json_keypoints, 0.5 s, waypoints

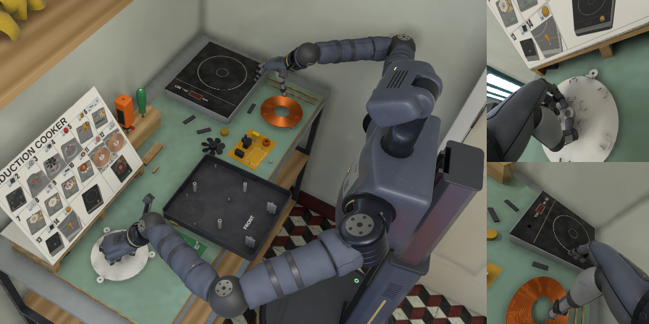R 449 -429 964, 0 0 -100, 94 -34 0, 96, tips 15 -12 123, 21 106 124, 4 106 125, -13 107 122, -28 104 102. L 682 291 841, 0 0 -100, -94 -33 0, 9, tips 18 -30 107, 18 -63 108, 7 -44 68, -10 -40 60, -21 -40 55. Base. Camera 222 911 2253, 13 -60 -79, -95 -31 8
{"right": {"points": [448.6, -429.0, 1083.6, 394.3, -409.3, 963.5, 503.3, -448.9, 963.8], "thumb": [15.0, -12.1, 123.1], "index": [21.1, 105.7, 124.2], "middle": [4.0, 106.3, 125.3], "ring": [-12.5, 106.7, 121.6], "little": [-28.1, 104.4, 102.2]}, "left": {"points": [681.5, 291.0, 961.2, 668.2, 286.7, 841.2, 695.0, 296.2, 841.2], "thumb": [17.5, -29.8, 106.5], "index": [17.7, -62.8, 108.2], "middle": [6.6, -43.8, 67.7], "ring": [-9.8, -40.4, 60.2], "little": [-21.0, -39.6, 54.6]}, "base": [0.0, 0.0, 0.000]}

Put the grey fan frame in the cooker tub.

{"right": {"points": [448.8, -428.9, 1083.6, 394.5, -409.3, 963.5, 503.5, -448.9, 963.7], "thumb": [14.9, -12.0, 123.1]}, "left": {"points": [647.5, 306.9, 987.6, 638.1, 304.1, 867.6, 657.0, 310.7, 867.7], "thumb": [18.3, -40.0, 102.1], "index": [19.8, -51.5, 102.7], "middle": [6.6, -43.8, 64.1], "ring": [-9.8, -41.7, 56.6], "little": [-21.1, -40.6, 52.2]}}
